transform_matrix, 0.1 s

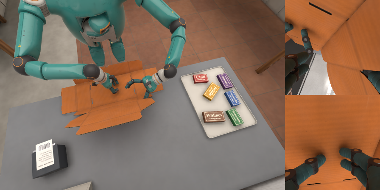R 452 23 22, -9 30 -95, -100 0 9, 24, tips 0 -21 145, 12 20 147, -12 21 147. L 555 108 76, 8 -86 -50, 93 25 -27, 87, tips 0 55 145, 12 -49 146, -12 -50 146. Base. Camera 862 90 753, -39 9 -92, 26 96 -1
right matrix: -0.025 -0.996 -0.086 0.452 -0.952 -0.003 0.305 0.023 -0.304 0.090 -0.948 0.022; gripper: 0.024; thumb: 0.000 -0.021 0.145; index: 0.012 0.020 0.147; middle: -0.012 0.021 0.147
left matrix: -0.357 0.930 0.083 0.555 0.438 0.246 -0.865 0.108 -0.825 -0.272 -0.496 0.076; gripper: 0.087; thumb: 0.000 0.055 0.145; index: 0.012 -0.049 0.146; middle: -0.012 -0.050 0.146
base: 0.000 0.000 0.000

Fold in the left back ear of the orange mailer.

right matrix: -0.027 -0.995 -0.095 0.452 -0.954 -0.003 0.298 0.022 -0.297 0.098 -0.950 0.013; gripper: 0.039; thumb: 0.000 -0.035 0.149; index: 0.012 0.023 0.148
left matrix: -0.196 0.976 0.089 0.542 0.477 0.175 -0.861 0.109 -0.857 -0.127 -0.500 0.072; gripper: 0.096; thumb: 0.000 0.058 0.146; index: 0.012 -0.057 0.146; middle: -0.012 -0.058 0.146
